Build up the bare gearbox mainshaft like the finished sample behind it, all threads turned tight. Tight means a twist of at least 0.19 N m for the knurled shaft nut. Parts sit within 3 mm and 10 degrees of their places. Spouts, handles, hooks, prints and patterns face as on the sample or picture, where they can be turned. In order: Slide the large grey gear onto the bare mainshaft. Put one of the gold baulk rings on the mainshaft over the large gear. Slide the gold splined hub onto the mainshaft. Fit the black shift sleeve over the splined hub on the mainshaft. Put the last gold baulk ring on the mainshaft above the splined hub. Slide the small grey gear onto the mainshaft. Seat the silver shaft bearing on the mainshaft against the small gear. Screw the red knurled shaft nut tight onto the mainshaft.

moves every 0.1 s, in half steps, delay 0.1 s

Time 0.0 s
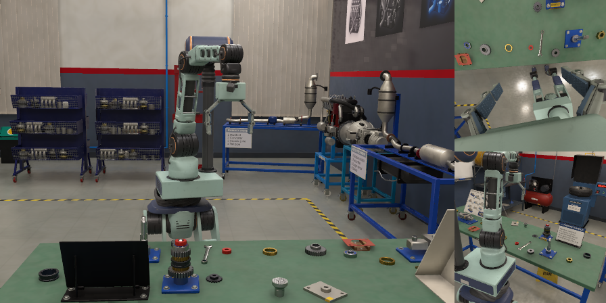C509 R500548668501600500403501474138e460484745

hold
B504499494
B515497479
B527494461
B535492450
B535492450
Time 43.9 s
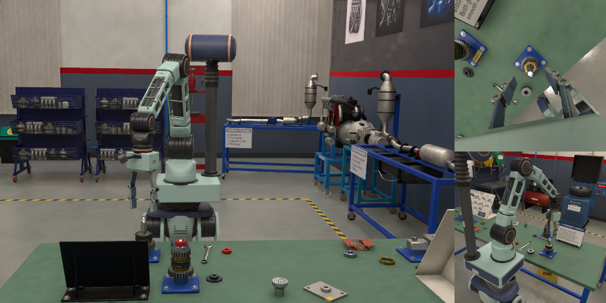C509 R427605640500600498412501548074e447488712

hold
hold
hold
hold
B500503500
B501507500
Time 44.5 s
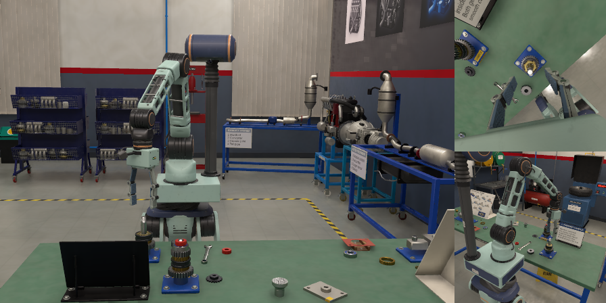C509 R427603640500600499412501548074e447488713

B502512500
B503517500
B503522500
B504525500
B505528500
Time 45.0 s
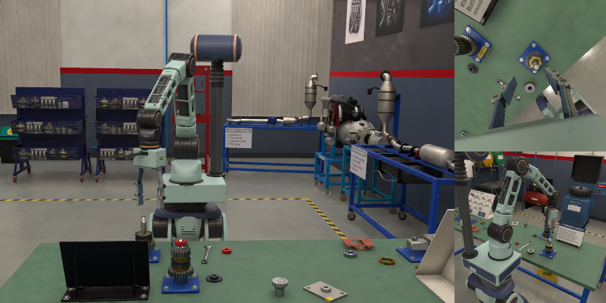C509 R434603639500600499412501548074e455488713

B505532500
B505535500
B506536499
B506536499
B506537500
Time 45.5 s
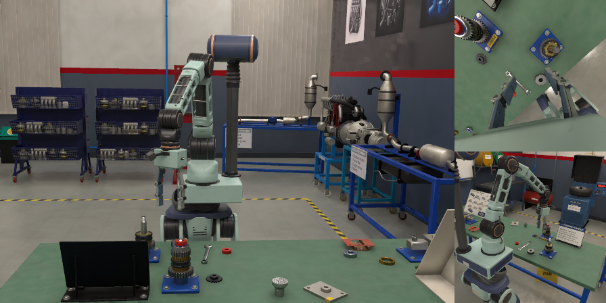C509 R452603638500600499412501548074e472488712

B506537500
B506535500
B506534500
B505531500
B504528500
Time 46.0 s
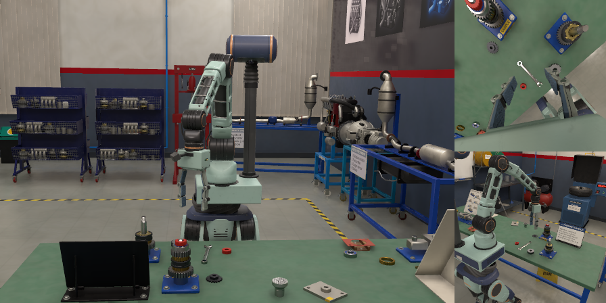C509 R472603637500600499412501548074e492488710

B504524500
B504520499
B503515499
B501511500
B501506500
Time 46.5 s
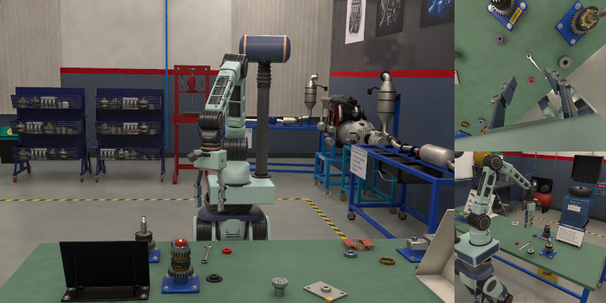C509 R484603636500600499413501548074e505488709

hold
hold
hold
hold
hold
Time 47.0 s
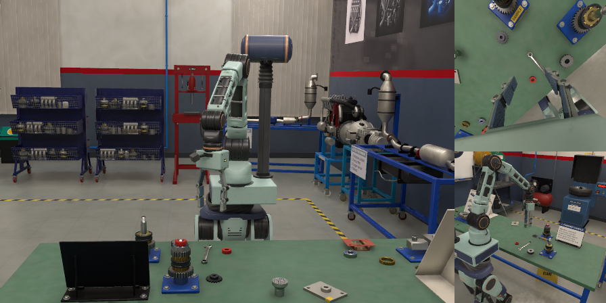C509 R486603636500600499413501548074e506488709

hold
R516502501
R534504501
R556506501500498500500
R572508499
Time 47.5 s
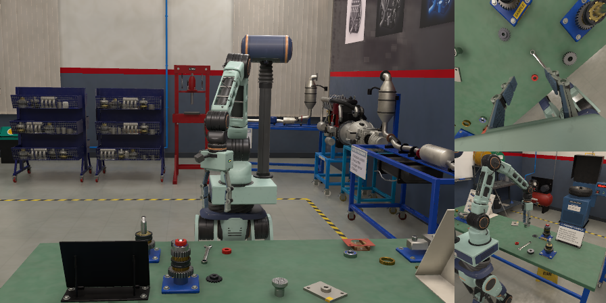C509 R491603636500600499413501548074e507487709

R590510500500496500500
R600510501
R606510500500498500500
R606512500500498500500
R608512500
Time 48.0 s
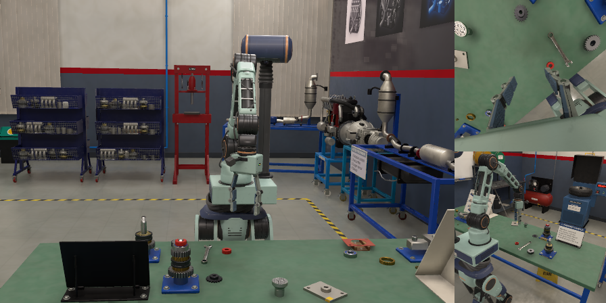C509 R517606636499600499411500546074e513487710

R606512500500496498500
R609512502
R607512502
R606512500500498498500
R606512500500496500500
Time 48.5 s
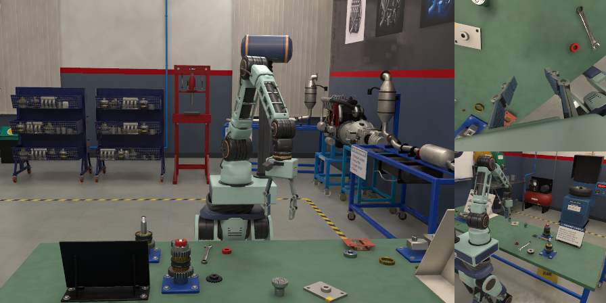C509 R546609636500600499410500544074e522490706

R606512500
R604512500500498498500
R606514500500498498500
R609514502500496498500
R606512500
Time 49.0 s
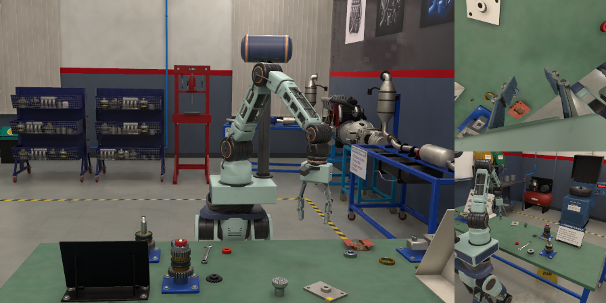C509 R575613637499600500409500542074e535496700

R606512500500498498500
R606516500500498498500
R604518500
R604522500500496498500
R602526501
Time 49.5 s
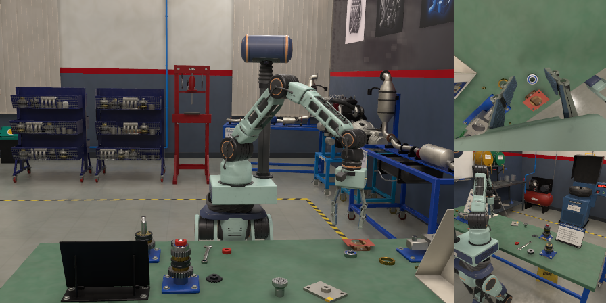C509 R604617637500600500408500540074e550506695

R602534501
R599542501498498498500
R588554500
R578564499500496498500
R556568499
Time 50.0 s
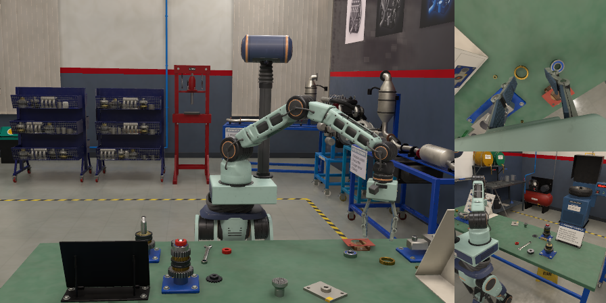C509 R631628638500600500407500538074e567525691

R534562499
R516548499
R506534499
R502518500
hold
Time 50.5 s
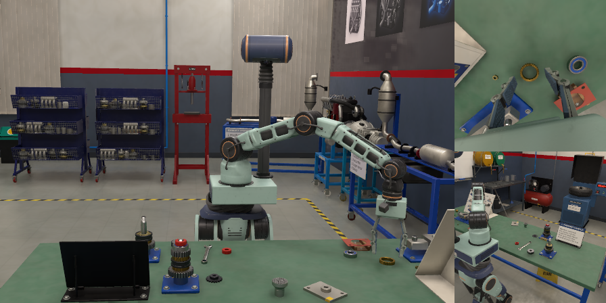C509 R638642637500600500407500537074e574539688

hold
hold
hold
R500510498
R500522498
R500526498
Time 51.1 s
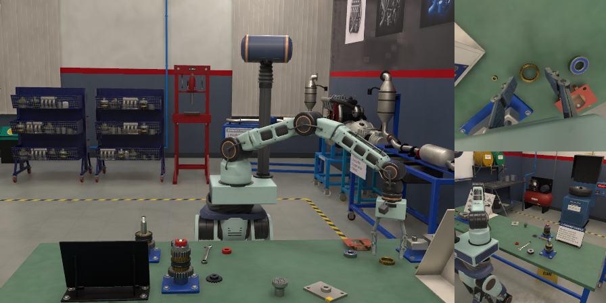C509 R638643637500600500407500537074e574540688

R500520498500502498500
R500510498
hold
R502500500
hold
R500500500500500500460
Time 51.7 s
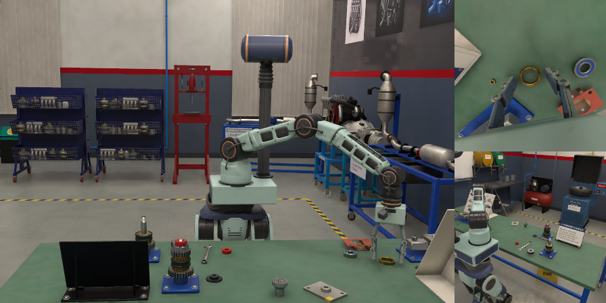C509 R638647637501600500407501538074e574542687

R500500500500500500460
R500500500500500500460
R500500500500500500460
R500500500500500500460
R500500500500500500490
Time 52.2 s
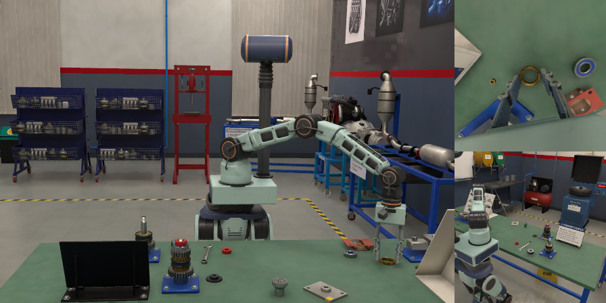C509 R638647637501600500407501538051e574542687

R500498500500500500490
R500484500500500500490
R500462500
R500438500
R496420500
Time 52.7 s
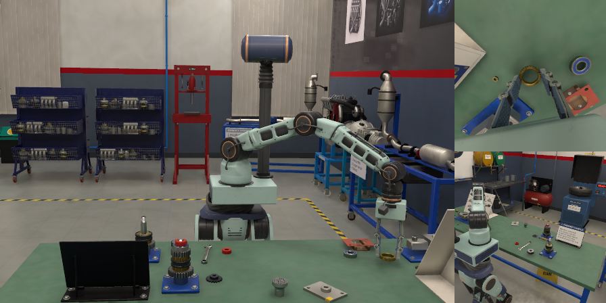C509 R638642637501600500407501538051e573539688

R482404500
R460402500500502502500
R434414500
R414434502
R398456503
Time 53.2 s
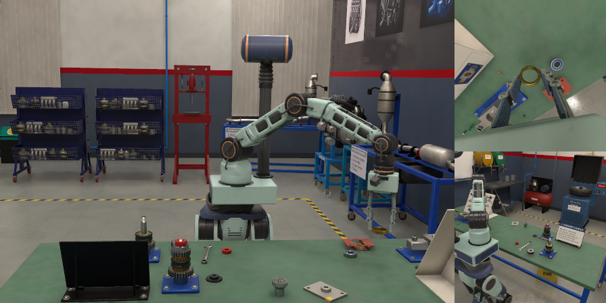C509 R627618637501600499408501538051e565522692

R390472502
R386482502500502502500
R386488502
R388492502
R388494502
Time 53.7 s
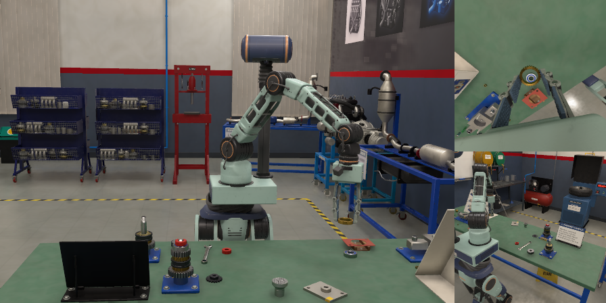C509 R597612638501600499408502539051e547503697

R386494502
R386492502
R388492502502502500500
R386492502
R384492501
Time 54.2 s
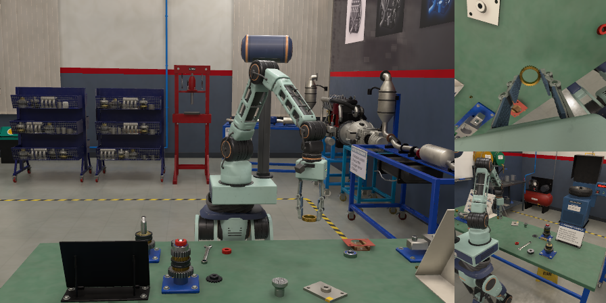C509 R566610638502600499408502540051e531494703

R386492500
R388494502
R388494502500502502500
R386494502
R386492502
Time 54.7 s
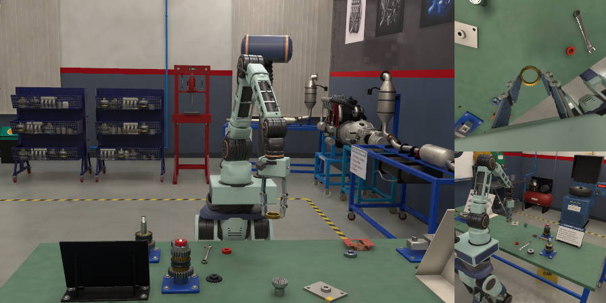C509 R535608638502600499409502541051e519488708

R388492502
R386494502
R388494502
R386494502500502502500
R386492502
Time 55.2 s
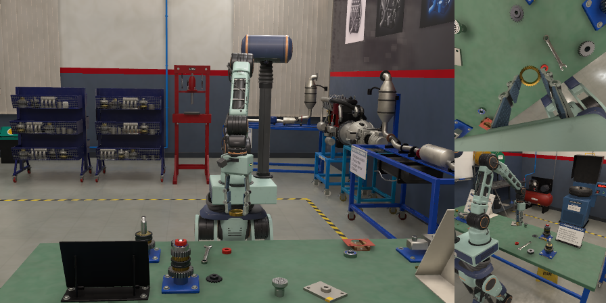C509 R504607639502600499409502541051e511487711

R386494500
R388494500
R388494502
R388492502500502502500
R386494502
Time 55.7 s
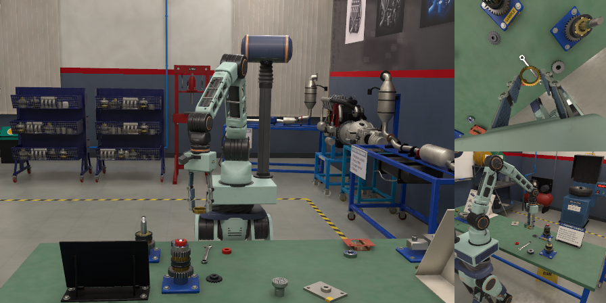C509 R473605639501600499409502542051e503488708

R388494502
R386494502
R386494500498502500500
R390498502
R404508503
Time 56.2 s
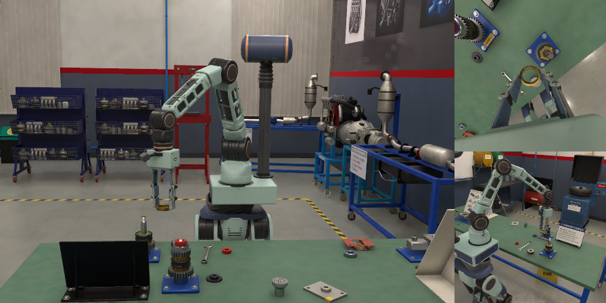C509 R442603640502600499410502543051e492493701

R424518501
R456524500
R482526500
R498516500
R502506500
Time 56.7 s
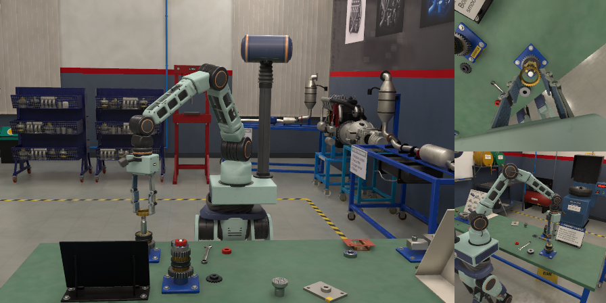C509 R427609640501600499410502543051e483498695

hold
hold
hold
R498512500
R496528500
R498544500
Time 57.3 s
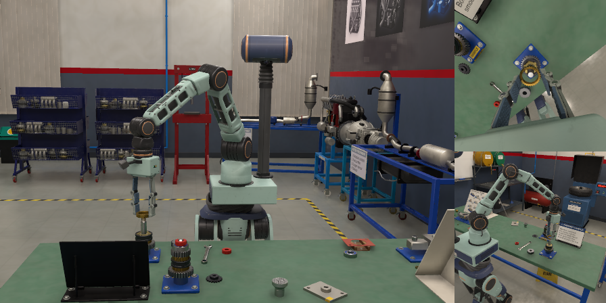C509 R427611640501600499410501543051e483499694

R500552500
R502552500
R502544500
R500532502
R500522502
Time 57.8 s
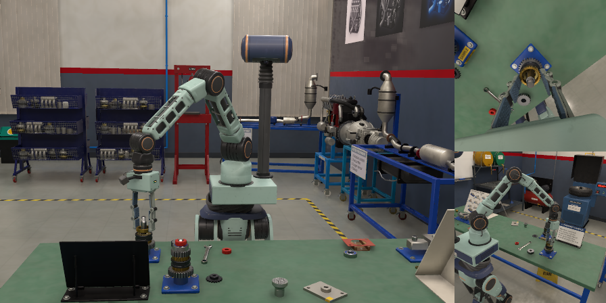C509 R427623640501600499410501543051e480503690

hold
hold
R500504500502500500530
hold
R500504500500500500500
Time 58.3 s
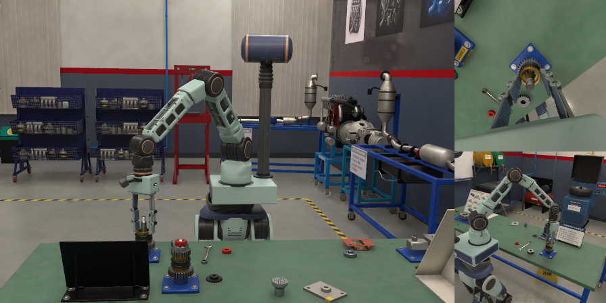C509 R427625640501600499410501543053e479504689

hold
hold
hold
R500496500
R500482500
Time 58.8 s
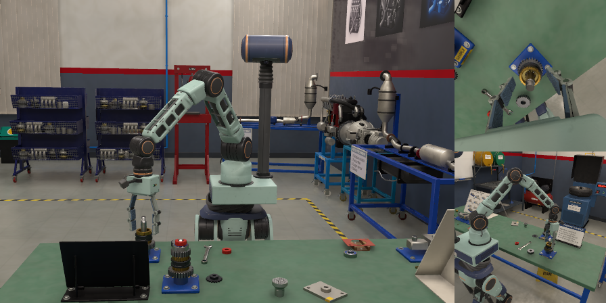C509 R427626640501600499410501543081e479504689

R500464500500498500500
R500442500500496500500
R507428505500496500500
R530432523500496500500
R558448543502494500500
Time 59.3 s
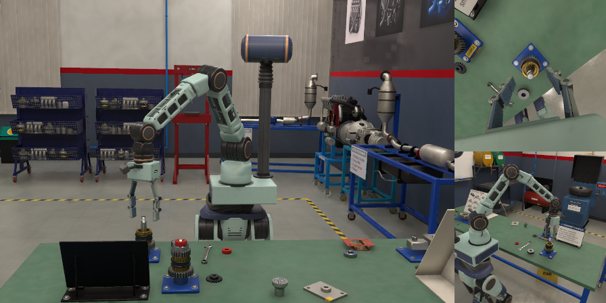C509 R428612641501600499409501541081e482500693

R578480557502494500500
R584510563502496500500
R582540561502496500500
R573560556502494500500
R558578543500494498500
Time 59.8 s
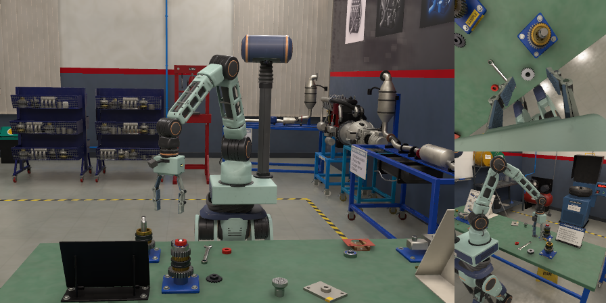C509 R449613656500600499407500536081e493489708

R541590528500496498500
R522588516502496500500
R509576507
R504558504
R502538502
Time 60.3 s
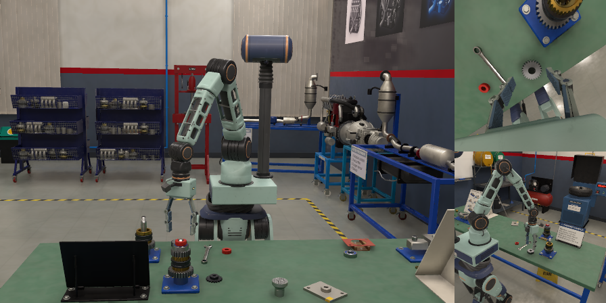C509 R457635662500600500406500533081e491493701

R500516500
hold
hold
R500500500
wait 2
R494514499
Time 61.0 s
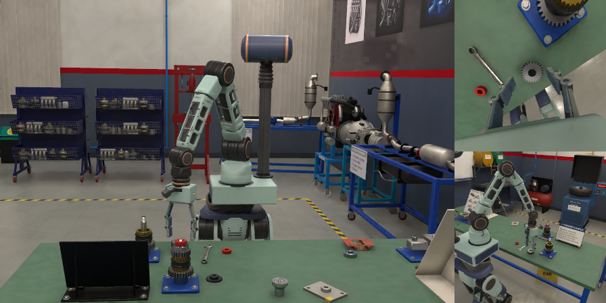C509 R457639662500600500406500533081e489495698

R490528497
R492534497
R496530498498502500500
R500518500
hold
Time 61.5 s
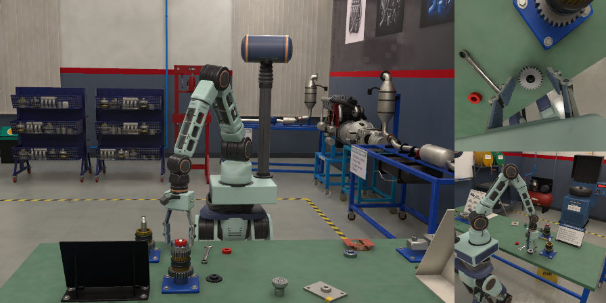C509 R455646662500600500406500534081e485499693

hold
hold
R500500500500500500460
R500500500500500500460
R500500500500500500460
R500500500500500500460
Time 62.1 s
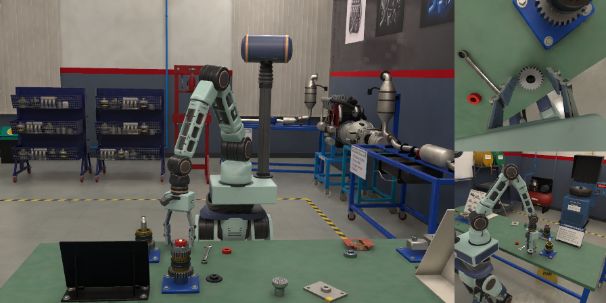C509 R455646662500600499406500534075e485499693

R500500500500500500460
R500500500500500498490
R500500500500500500490
R500500500500500500490
R500496500
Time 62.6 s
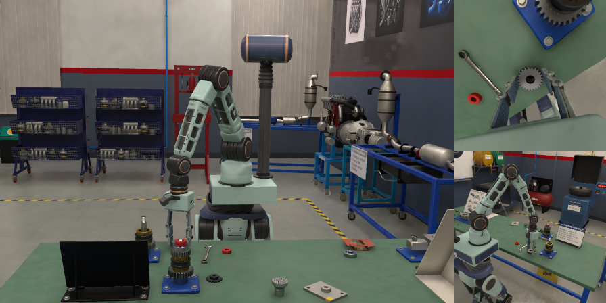C509 R455646662500600499406501534058e485499693

R500482500
R498462500
R498440500500502500500
R500420500500504500500
R498400498500506500500
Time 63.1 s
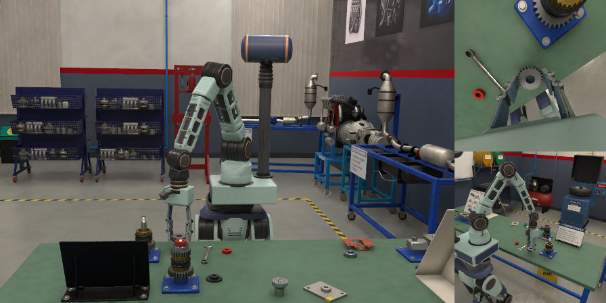C509 R455639662501600499406501535058e488495698

R496390496
R483394488502504500500
R468400475502504500500
R448418457500504500500
R429444446500506500500
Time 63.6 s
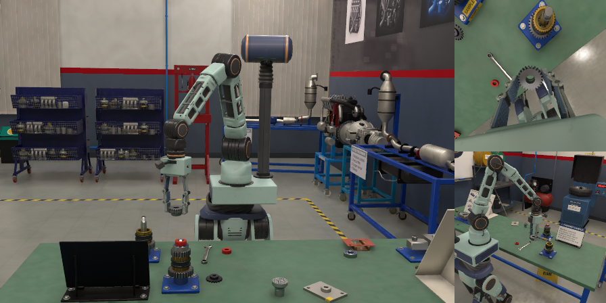C509 R452611659501600499408501538058e496487713

R418468435
R416488433498504500500
R426504442498504502500
R441514453
R465522471
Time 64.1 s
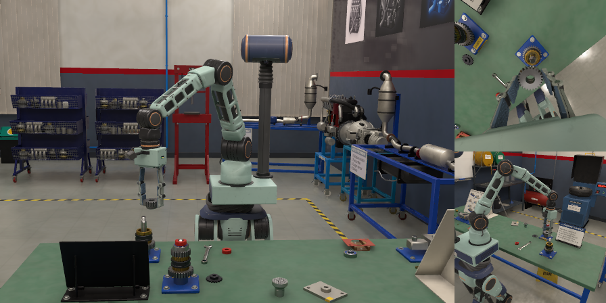C509 R432603643501600500409501542058e486495699

R485524487
R498514498
hold
hold
hold
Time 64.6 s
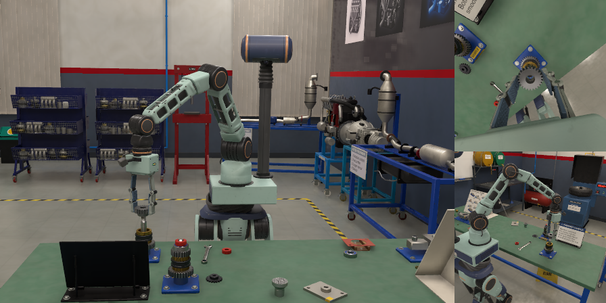C509 R427608639500600499409501542058e483499695

hold
R500510500
R502524502
R502528502
R500522500
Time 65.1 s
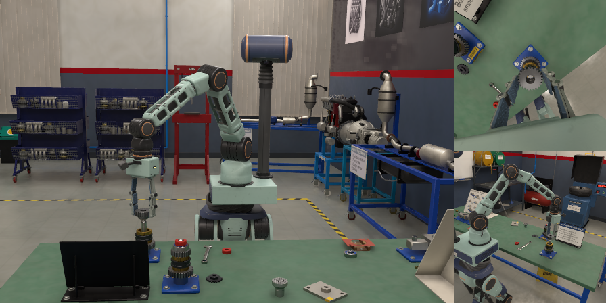C509 R427611640500600499409501542058e482499694

R500520500
R500522500
R500528500
R500530500
R500526500
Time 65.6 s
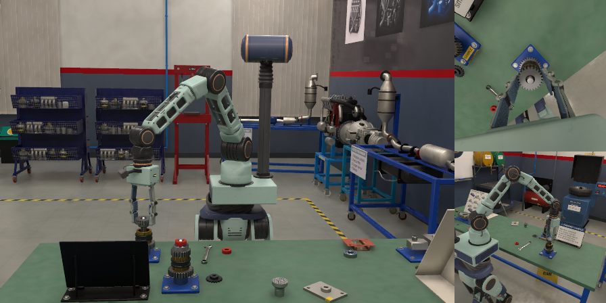C509 R427618639500600499409501542058e481501691

R500518500e501508488
R500516500
R500516500
R500510500
hold
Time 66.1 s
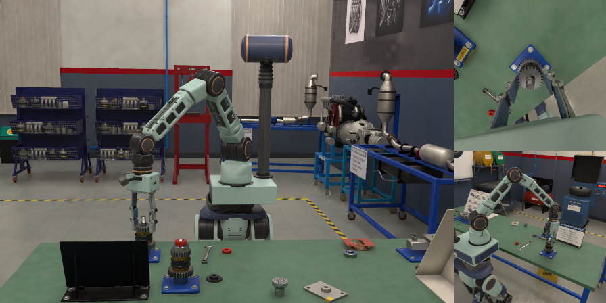C509 R427624640500600499409501542058e480504689

hold
R500502500500500500513
hold
hold
hold
hold
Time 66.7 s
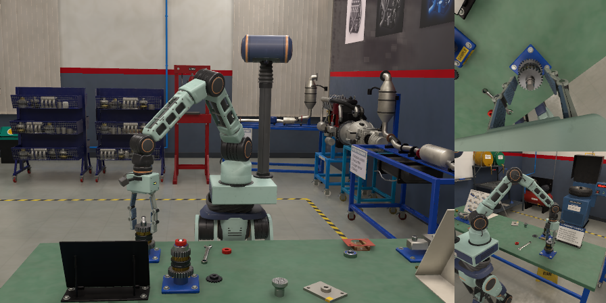C509 R427624639500600499409501542071e480504689

hold
R500492500
R500474500
R502452500
R504430500
R526426502
